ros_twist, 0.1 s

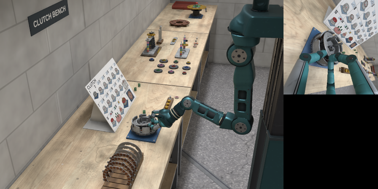R 464 -113 951, 68 -50 -54, -30 -86 42, 15, tips 0 -22 154, 2 1 143, -20 11 153. Base. Camera 304 1362 1905, 13 -87 -47, -99 -13 -2

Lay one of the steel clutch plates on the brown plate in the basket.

twist: {linear: {x: -0.022, y: 0.014, z: -0.003}, angular: {x: 0.36, y: 0.45, z: -0.03}}
gripper: {position: 0.013}
thumb: {thumb_x: 0.000, thumb_y: 0.000, thumb_z: 0.000}
index: {index_x: 0.000, index_y: 0.000, index_z: 0.000}
middle: {middle_x: 0.000, middle_y: 0.000, middle_z: 0.000}
cmd_vel: {linear: {x: 0.000, y: 0.000}, angular: {z: 0.00}}
